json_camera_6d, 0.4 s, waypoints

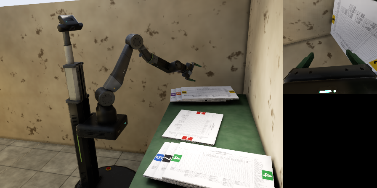R 437 -163 1909, 82 19 54, -34 92 20, 110. Base. Camera 1562, -6 -94 -33
{"arm": {"position": [0.437, -0.163, 1.909], "rotation": [0.461, 0.344, -0.818, -0.340, 0.920, 0.196], "gripper": 0.110}, "base": [0.000, 0.000, 0.000]}

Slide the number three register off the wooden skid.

{"arm": {"position": [0.455, -0.137, 1.956], "rotation": [0.571, 0.234, -0.787, -0.227, 0.966, 0.123], "gripper": 0.110}, "base": [0.000, 0.000, 0.000]}
